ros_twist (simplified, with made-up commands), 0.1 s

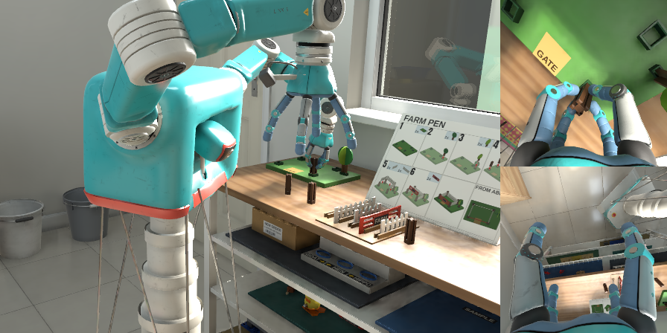R 398 -272 337, 0 0 -100, 0 100 0, 126, tips 0 -73 123, 72 0 123, 0 72 123, -72 0 123. L 269 588 63, -22 10 -97, 56 83 -5, 23, tips 0 19 122, 18 0 123, 0 -18 123, -19 0 122. Base. Camera 550 -1124 524, -28 92 -27, 96 29 2

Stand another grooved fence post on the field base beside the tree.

right_twist: {linear: {x: 0.000, y: 0.000, z: 0.000}, angular: {x: 0.00, y: 0.00, z: 0.00}}
right_gripper: {position: 0.126}
right_thumb: {thumb_x: 0.000, thumb_y: 0.000, thumb_z: 0.000}
right_index: {index_x: 0.000, index_y: 0.000, index_z: 0.000}
right_middle: {middle_x: 0.000, middle_y: 0.000, middle_z: 0.000}
right_ring: {ring_x: 0.000, ring_y: 0.000, ring_z: 0.000}
left_twist: {linear: {x: 0.000, y: 0.000, z: 0.000}, angular: {x: 0.00, y: 0.00, z: 0.00}}
left_gripper: {position: 0.028}
left_thumb: {thumb_x: 0.000, thumb_y: 0.000, thumb_z: 0.000}
left_index: {index_x: 0.000, index_y: 0.000, index_z: 0.000}
left_middle: {middle_x: 0.000, middle_y: 0.000, middle_z: 0.000}
left_ring: {ring_x: 0.000, ring_y: 0.000, ring_z: 0.000}
cmd_vel: {linear: {x: 0.000, y: 0.000}, angular: {z: 0.00}}
